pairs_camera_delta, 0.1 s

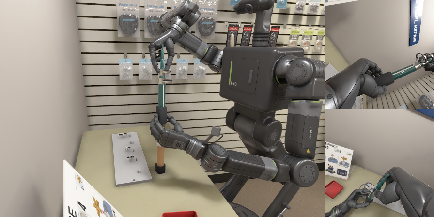R -3 -131 680, 5 100 2, -97 5 -22, 5, tips 15 33 124, 16 61 125, 7 45 63, -10 43 56, -22 42 51. L -5 32 723, -40 -64 65, 89 -11 44, 28, tips 15 -22 125, 22 -65 126, 4 -65 126, -12 -65 122, -27 -62 109. Base. Camera 1285, 2 -95 -31

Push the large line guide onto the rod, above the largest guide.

R: position x=-1 y=+4 z=+2 rotation rx=+0.0 ry=-2.3 rz=-0.8 grip=-5 thumb thumb_x=+5 thumb_y=+34 thumb_z=-17 index index_x=+6 index_y=-35 index_z=-19 middle middle_x=+0 middle_y=+0 middle_z=+0 ring ring_x=+0 ring_y=+0 ring_z=+0 little little_x=+0 little_y=+0 little_z=+0 | L: position x=-1 y=+1 z=+1 rotation rx=-0.1 ry=+0.0 rz=-0.1 grip=-15 thumb thumb_x=+0 thumb_y=-22 thumb_z=-6 index index_x=-1 index_y=+15 index_z=-5 middle middle_x=+0 middle_y=+6 middle_z=-2 ring ring_x=+0 ring_y=+2 ring_z=-1 little little_x=+1 little_y=+0 little_z=+0 | base forward=+0 left=+0 turn_left=+0.0
